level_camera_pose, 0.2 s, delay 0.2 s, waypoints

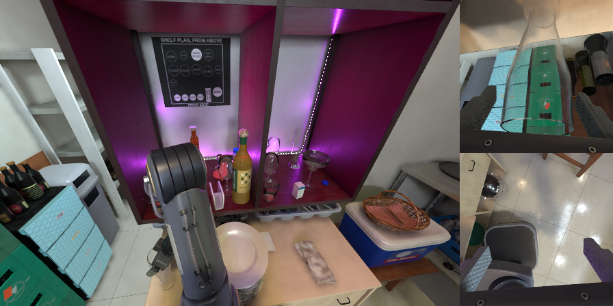R 451 335 -124, 15 99 9, 54 0 -84, 110. L -275 659 337, -58 81 10, -17 0 -98, 93. Base. Head 58 30. Camera 840, 0 50 87, 100 0 0
R613584219515599509554500416110 L431665334442581510483500402093 B500500500 E500500

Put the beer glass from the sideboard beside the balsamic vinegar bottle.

R613584219513599508554500416110 L431667334440580511482500402093 E496499
